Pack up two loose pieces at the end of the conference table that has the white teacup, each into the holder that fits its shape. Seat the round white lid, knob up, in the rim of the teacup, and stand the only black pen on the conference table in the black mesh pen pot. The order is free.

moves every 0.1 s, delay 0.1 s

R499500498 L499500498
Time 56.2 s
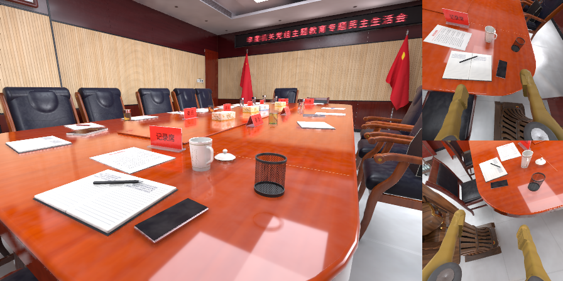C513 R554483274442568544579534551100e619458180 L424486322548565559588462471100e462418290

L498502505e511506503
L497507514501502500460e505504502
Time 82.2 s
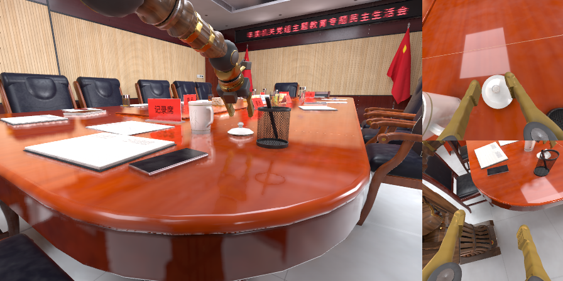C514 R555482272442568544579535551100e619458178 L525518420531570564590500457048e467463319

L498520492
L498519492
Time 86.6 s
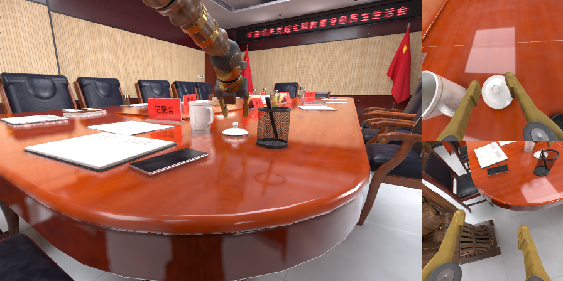C514 R555483272442568544579535551100e619458178 L520518419520569569596500472048e469457316

hold
hold
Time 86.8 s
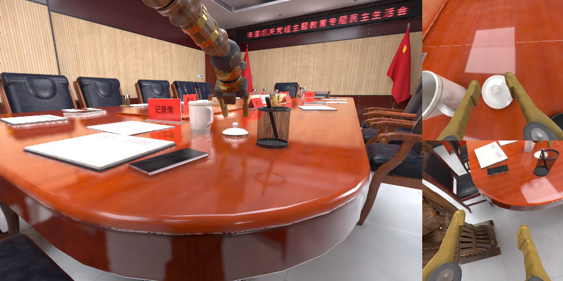C514 R555483272442568544579535551100e619458178 L520518419520569569596500472048e469457316

L499507494
L500516494
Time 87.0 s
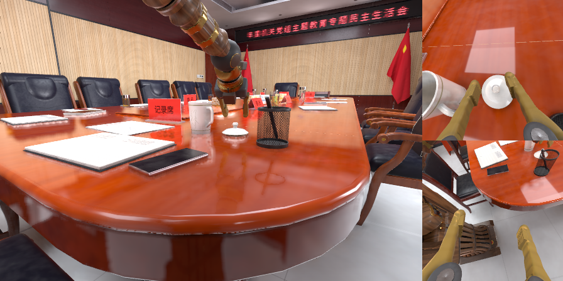C514 R555483272442568544579535551100e619458178 L520518419520569569596500472048e469457316

L500521494
L499519494
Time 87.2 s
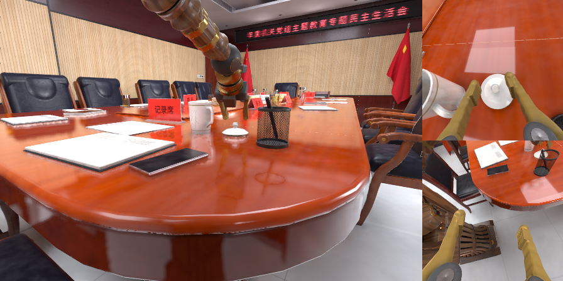C514 R555483272442568544579535551100e619458178 L520521420520569569596500472048e470458316

L499513494
L499509494
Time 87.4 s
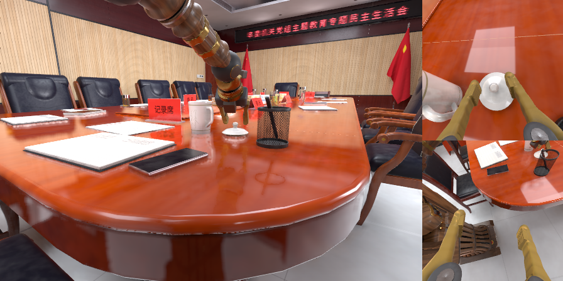C514 R555483272442568544579535551100e619458178 L520525420520569569596500472048e470460317

hold
hold
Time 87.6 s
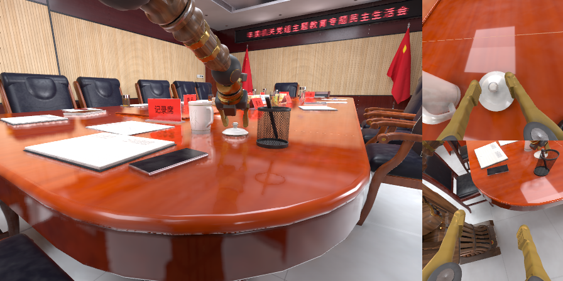C514 R555483272442568544579535551100e619458178 L520526420520569569596500473048e471462317

hold
L498498493500500500460
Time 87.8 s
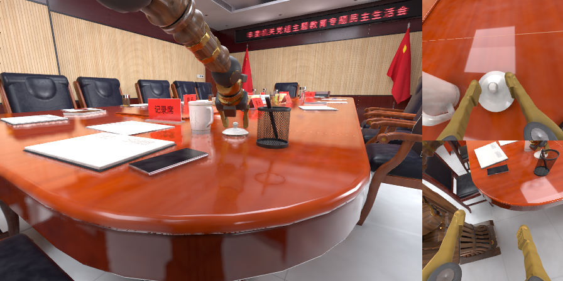C514 R555483272442568544579535551100e619458178 L520527420520569569596500473048e471462317

L498498493500500500460
L498498493500500500460
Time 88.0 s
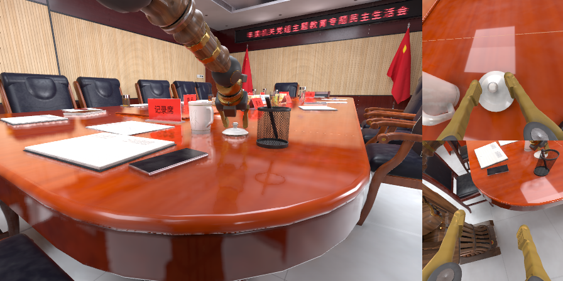C514 R555483272442568544579535551100e619458178 L520527420520570569596500473039e471462317

L499498493501501500469
L499498493
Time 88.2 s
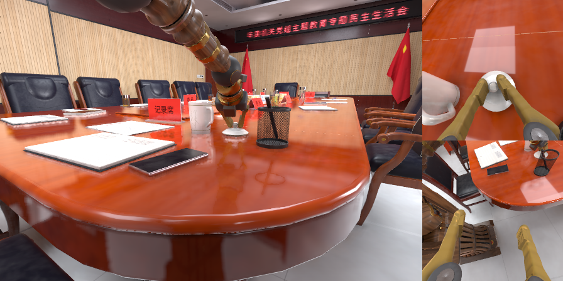C514 R555483272442568544579535551100e619458178 L520527420520570569596500473016e471462317

hold
hold
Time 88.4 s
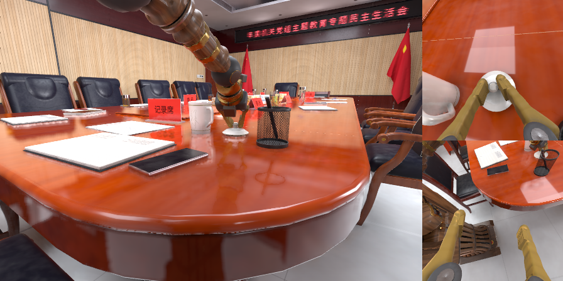C514 R555483272442568544579535551100e619458178 L520527420520569569596500472016e471462317

hold
L498487493
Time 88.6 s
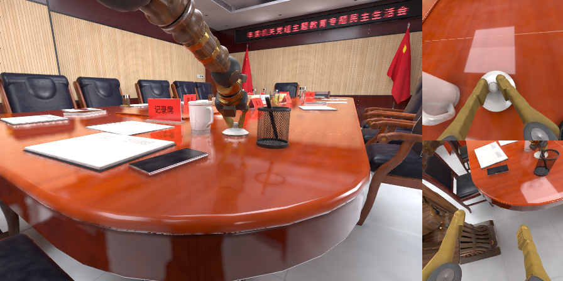C514 R555483272442568544579535551100e619458178 L520527420520569569596500472016e471462317

L498474494
L498455494
